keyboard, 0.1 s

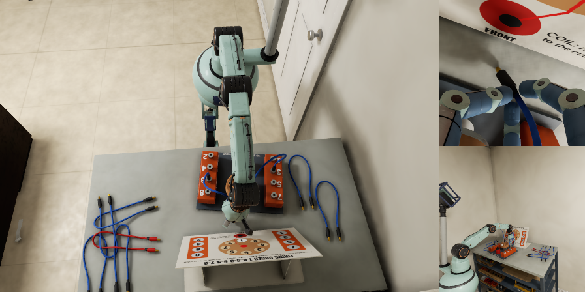R 39 1161 347, -14 99 1, -99 -14 7, 12, tips 0 -8 143, 15 9 146, -14 8 146. Base. Camera 1213, 0 87 49, 100 0 0

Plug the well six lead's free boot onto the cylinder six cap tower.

> d1 f4 z10 thumb 0 -2 0
